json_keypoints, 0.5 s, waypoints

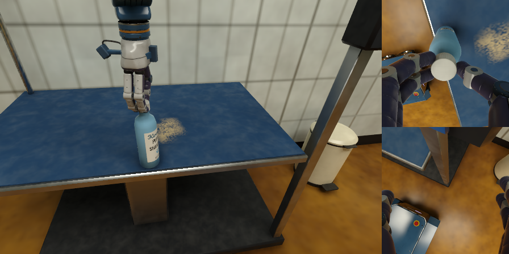R 533 -231 308, 44 25 -86, 47 -88 -2, 126, tips 0 -75 146, 12 74 147, -12 74 147. L 627 417 197, 0 0 -100, 95 -30 0, 23, tips 0 20 145, 12 -20 146, -12 -20 146. Camera 162 392 441, 81 -16 -57, -18 -98 3
{"right": {"points": [480.2, -261.3, 411.2, 498.5, -166.8, 308.8, 567.1, -295.8, 306.3], "thumb": [0.0, -74.9, 145.6], "index": [11.5, 73.6, 146.7], "middle": [-11.5, 73.6, 146.7]}, "left": {"points": [627.0, 417.7, 316.7, 646.9, 411.0, 196.7, 606.1, 423.7, 196.8], "thumb": [0.0, 20.2, 144.8], "index": [11.5, -19.5, 146.0], "middle": [-11.5, -19.7, 145.7]}}

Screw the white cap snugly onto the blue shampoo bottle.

{"right": {"points": [480.5, -261.5, 410.9, 498.9, -167.1, 308.5, 567.3, -296.2, 306.0]}, "left": {"points": [626.8, 418.2, 304.3, 638.5, 413.3, 184.2, 614.2, 422.0, 184.3], "thumb": [0.0, -3.0, 134.8], "index": [11.5, -2.0, 139.5], "middle": [-11.5, -2.2, 140.0]}}
